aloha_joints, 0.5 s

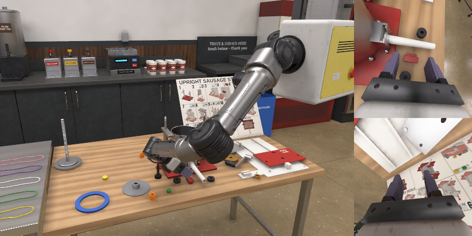R joints 95 17 -126 111 80 -56 134, 411 -50 188, 1 0 -100, 61 79 1, 48. L joints -18 54 -4 90 99 -87 65, 258 425 62, -22 -71 -66, -96 29 1, 59. Torso joints 436. Base. Camera -524 1037 631, 77 -55 -33, -58 -81 1
[-0.318, 0.940, -0.066, 1.568, 1.736, -1.511, 1.130, 0.63, 1.653, 0.300, -2.196, 1.945, 1.401, -0.982, 2.331, 0.52, 0.436, 0.000, 0.000, 0.000]

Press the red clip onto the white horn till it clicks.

[-0.276, 0.912, -0.103, 1.513, 1.743, -1.543, 1.102, 0.63, 1.653, 0.301, -2.196, 1.945, 1.402, -0.982, 2.330, 0.51, 0.436, 0.000, 0.000, 0.000]
